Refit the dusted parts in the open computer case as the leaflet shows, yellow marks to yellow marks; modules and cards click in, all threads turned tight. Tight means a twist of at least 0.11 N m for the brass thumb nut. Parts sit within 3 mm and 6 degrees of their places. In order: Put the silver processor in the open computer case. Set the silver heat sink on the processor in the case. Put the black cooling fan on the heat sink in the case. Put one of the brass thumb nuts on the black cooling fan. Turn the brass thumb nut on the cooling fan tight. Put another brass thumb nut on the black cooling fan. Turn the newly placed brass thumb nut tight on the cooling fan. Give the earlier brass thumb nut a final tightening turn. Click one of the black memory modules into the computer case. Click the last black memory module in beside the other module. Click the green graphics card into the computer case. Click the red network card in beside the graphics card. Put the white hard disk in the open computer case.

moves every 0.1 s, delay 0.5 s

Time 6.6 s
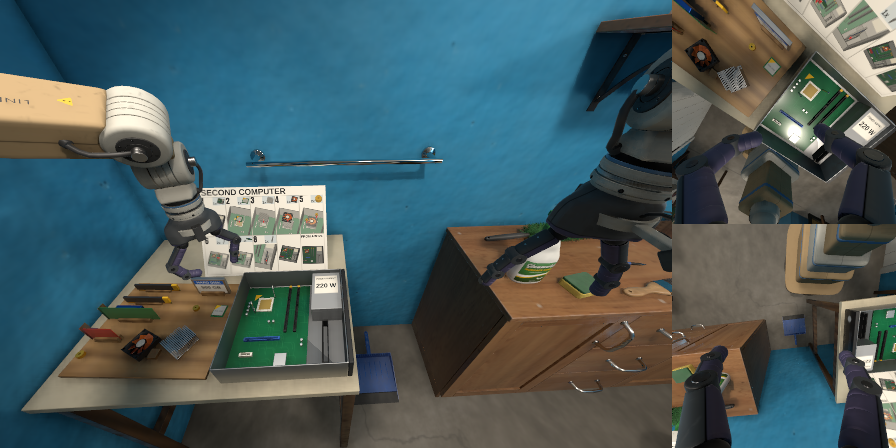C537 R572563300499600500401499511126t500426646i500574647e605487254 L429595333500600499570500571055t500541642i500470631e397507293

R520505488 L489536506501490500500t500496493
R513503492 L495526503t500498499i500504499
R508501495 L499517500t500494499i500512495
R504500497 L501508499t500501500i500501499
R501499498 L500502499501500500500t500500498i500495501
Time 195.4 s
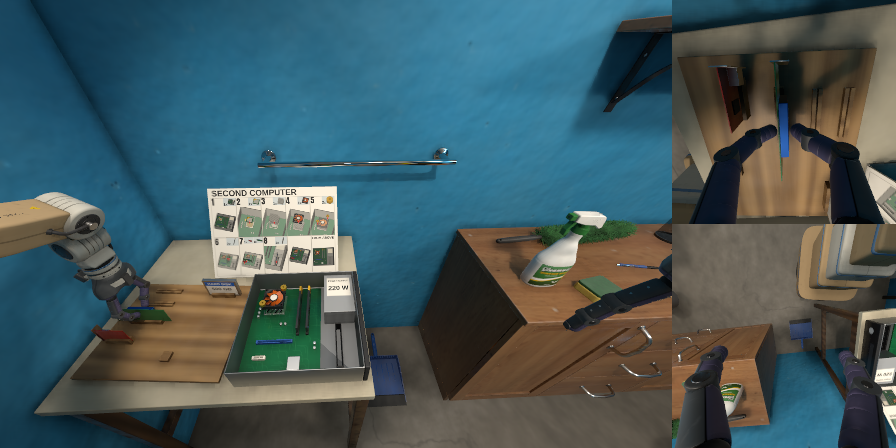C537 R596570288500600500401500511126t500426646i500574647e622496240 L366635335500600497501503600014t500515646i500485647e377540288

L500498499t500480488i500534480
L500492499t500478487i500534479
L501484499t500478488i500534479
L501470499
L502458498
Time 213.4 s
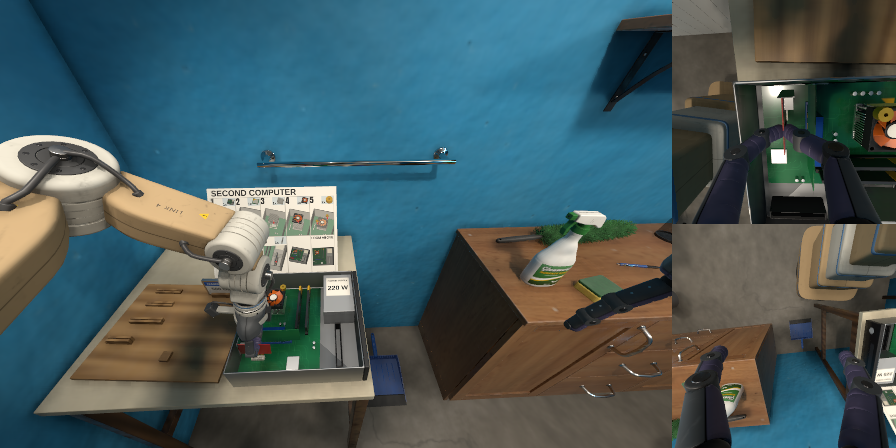C537 R596570288500600500401500511126t500426646i500574647e622496240 L452631310488599495495505600000t500506645i500494646e418530308

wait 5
L496502499
L493504498499500499500
L494504498
L497503499
L499502499
L500502499
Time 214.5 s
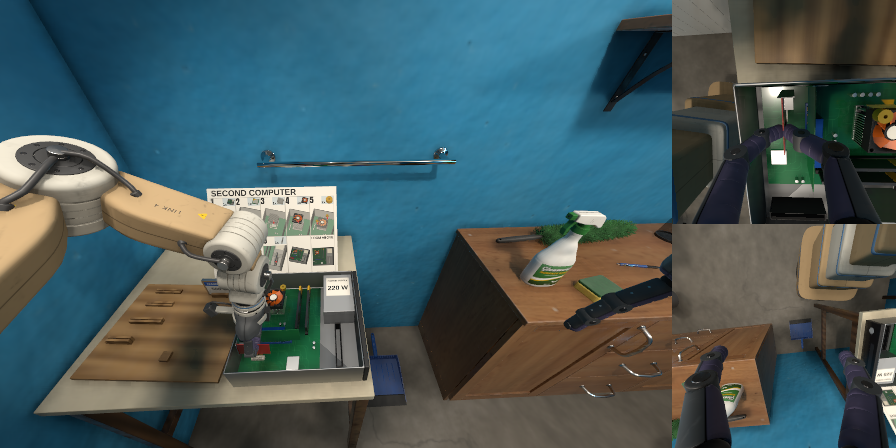C537 R596570288500600500401500511126t500426646i500574647e622496240 L451631310488599495495505600000t500506645i500494646e417530308

L501501499
L501500499
L500499499500500497500
L498499499500500495500
L495500499500500494500
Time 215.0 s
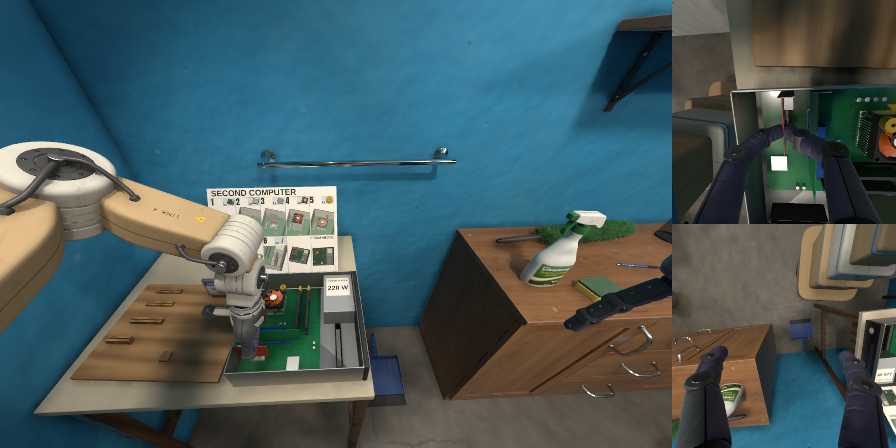C537 R596570288500600500401500511126t500426646i500574647e622496240 L450633310489599494495506600000t500506645i500494646e415532308

L495501499500500494500
L496501499
L498501499
L499501499
L499500499
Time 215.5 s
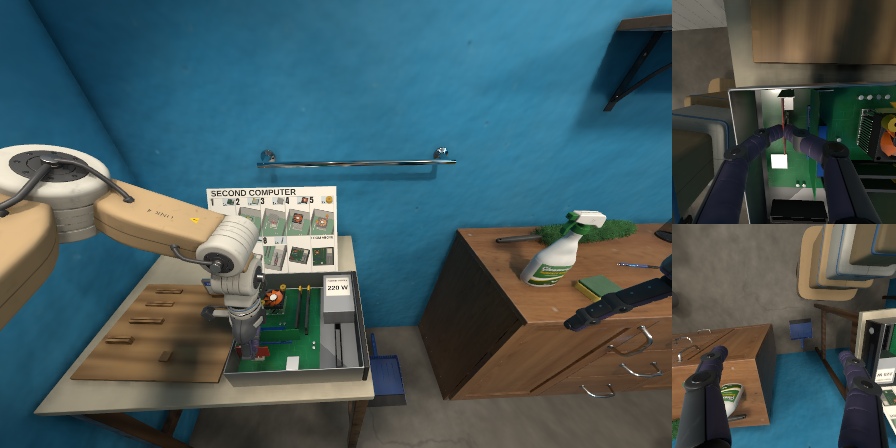C537 R596570288500600500401500511126t500426646i500574647e622496240 L450634310493600494495506600000t500506645i500494646e413532308

hold
hold
L499501499
L499502499
L499503499
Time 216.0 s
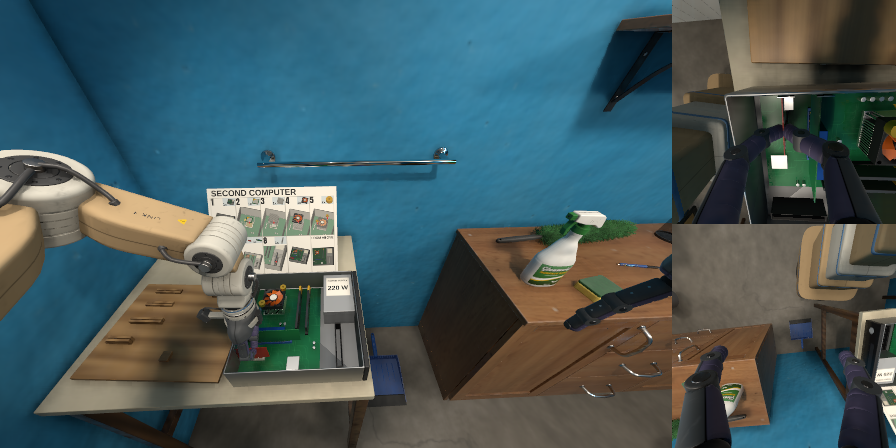C537 R596570288500600500401500511126t500426646i500574647e622496240 L449635310497600493495506600000t500506645i500494646e408534307

L499504499
L499505499
L499506499t500479487i500532479
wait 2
L498503499
L498501498
L498499498
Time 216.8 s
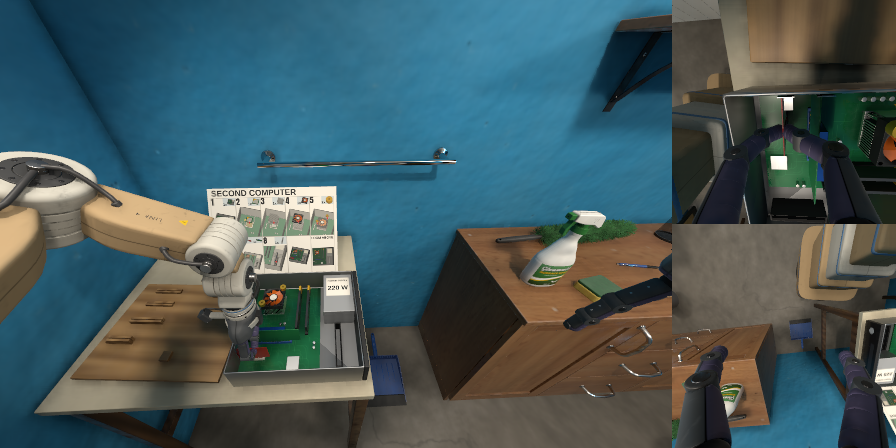C537 R596570288500600500401500511126t500426646i500574647e622496241 L449636310497600494495506600000t500505644i500494646e408534307

L499498498
L499497499
hold
L499497499
hold
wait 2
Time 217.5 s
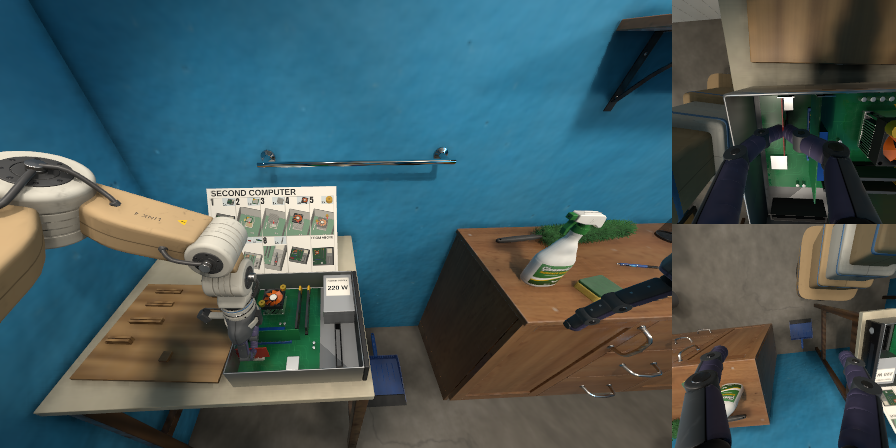C537 R596570288500600500401500511126t500426646i500574647e622496240 L449635310497600493495506600000t500505644i500494646e408534307

hold
L499498499t500489494i500518491
Lt500499500i500501500e502498500
Lt500502500i500498500
L499499499t500504500i500496500
Lt500506500i500494500
Lt500506501i500494500
Lt500504501i500496500
L499498499t500507501i500493500
L499493499t500506500i500493500
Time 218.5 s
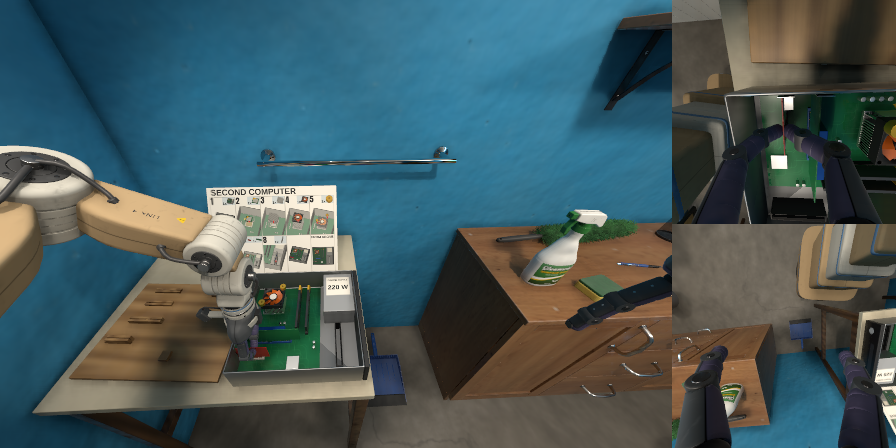C537 R596569287500600500401500511126t500426646i500574647e621496240 L449634310497600494495506600000t500508645i500492647e408532307

L499486500t500505500
L496477503
L492473508500500499500i500499500
L484478517
L476486526501501499500
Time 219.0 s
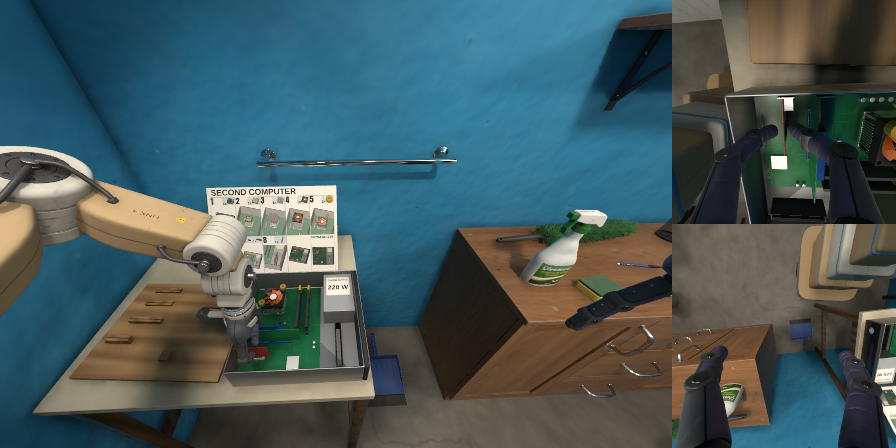C537 R596569288500600500401500511126t500426646i500574647e621496240 L449634310497600493495506600016t500517646i500484647e408532306

L469494535501502500500e489494495
L464497542501502500500e488500496
L460497547501502499500e491507498
L459498546501502499500
L459497547502502500500e502510503
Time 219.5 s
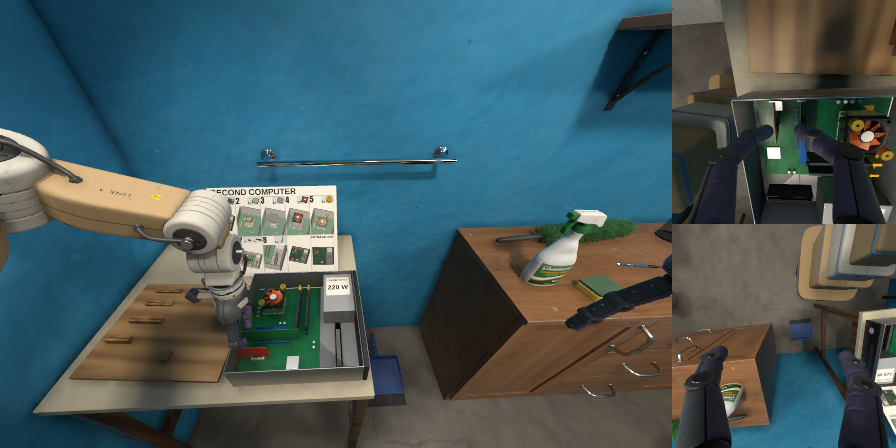C537 R596569288500600500401500511126t500426646i500574647e621496240 L444624315498600494496506600024t500520646i500480647e404526304

L462496544502502500500e511512507
L467497538
L472498532502501500500
L482498522502501501500
L489498513
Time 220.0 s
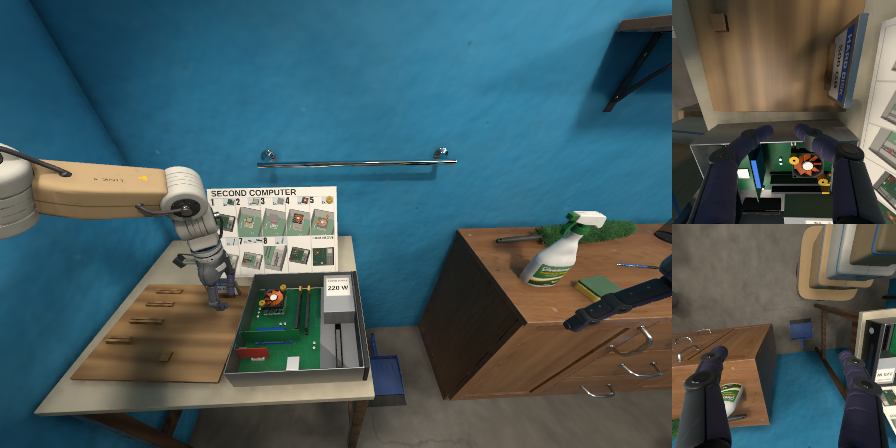C537 R596570288500600500401500511126t500426646i500574647e622496240 L426624338500600494499506600024t500520646i500480647e398527302

hold
hold
L500499499501500500500
hold
hold
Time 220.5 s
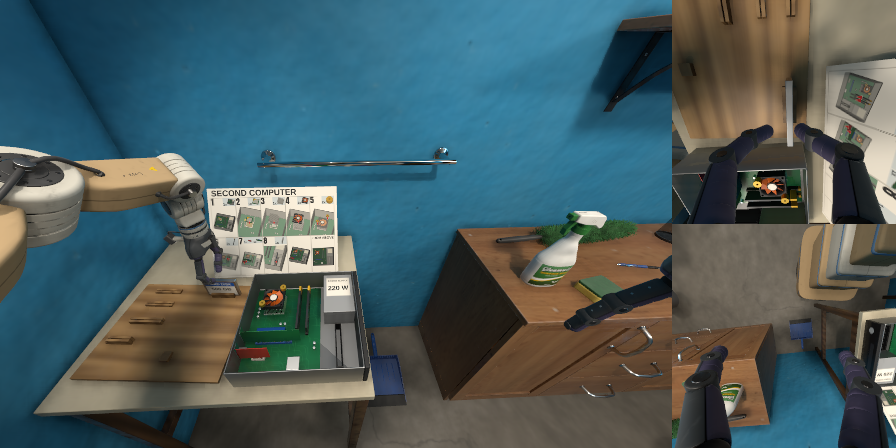C537 R596570287500600500401500511126t500426646i500574647e622496240 L411623355500600496502504600024t500520646i500480647e405532305

hold
hold
hold
L500498497
hold
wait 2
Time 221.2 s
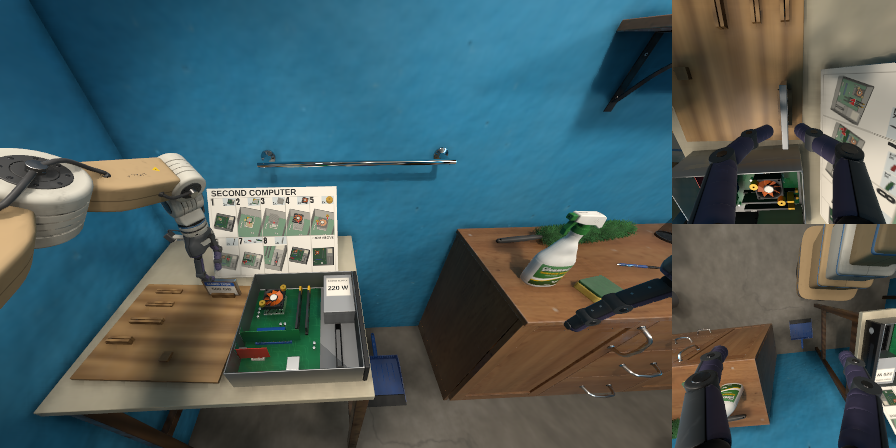C537 R596570287500600500401500511126t500426646i500574647e622496240 L411623356500600497502503600024t500520646i500480647e407533306

L500503498
L500509497500501500500
L500516498e506517502
L500520498e506522504
L499517498e506519503
L500512498
L500505498
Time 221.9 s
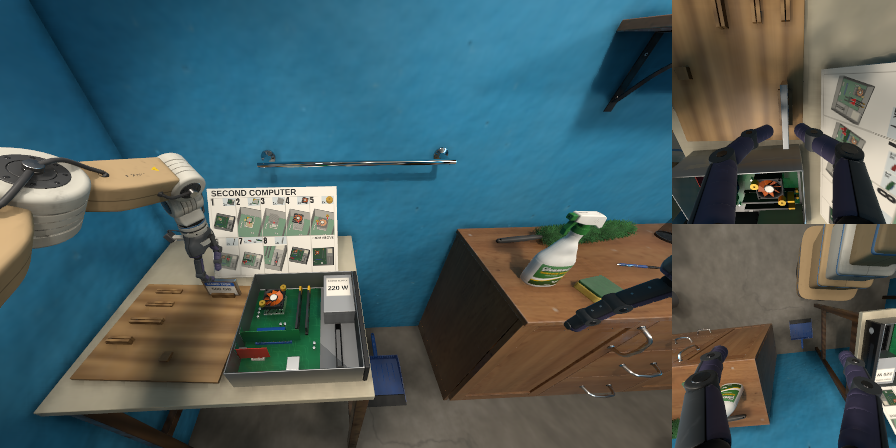C537 R596570287500600500401500511126t500426646i500574647e622496240 L411623356500600497502503600024t500520646i500480647e406533306

hold
hold
hold
hold
L499499499t500495500i500505500
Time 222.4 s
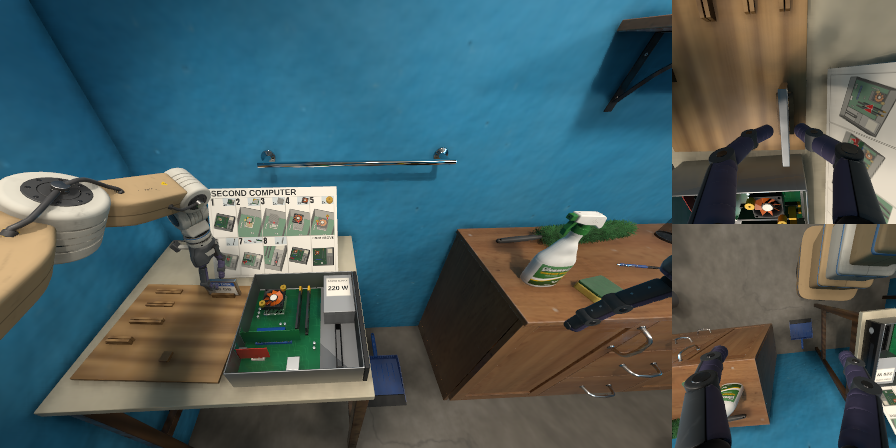C537 R596570287500600500401500511126t500426646i500574647e622496240 L411632356500600496503504600024t500520646i500480647e408541307

L499499500
Lt500495500i500505500
L500499498t500495500i500505500
Lt500495500i500505500
Lt500495500i500505500
Lt500495500i500505500
Lt500496498i500507497
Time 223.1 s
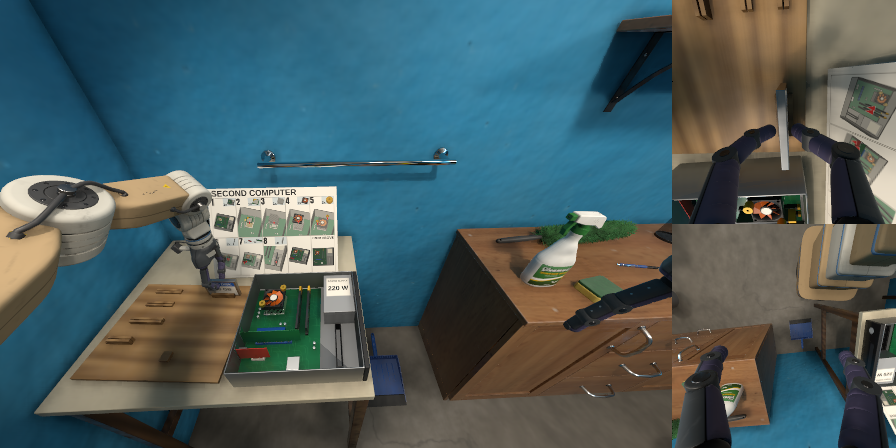C537 R596570287500600500401500511126t500426646i500574647e622496240 L410633356500600497503503600016t500516646i500484647e408542307

Lt500489494i500518491
Lt500482489i500529483
L500497498t500480489i500529483
L500492498i500530483
L500483498
L500469498
